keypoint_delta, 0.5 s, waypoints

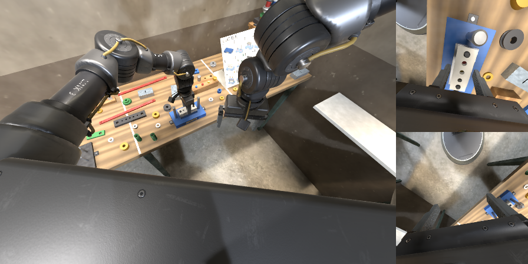R 133 399 246, 0 100 0, -99 0 12, 110. L -65 624 499, 0 100 0, -47 0 88, 52. Base. Camera 697, 0 88 48, 100 0 0

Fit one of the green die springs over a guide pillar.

R500500500 L471433482500500500500500500 B500500500
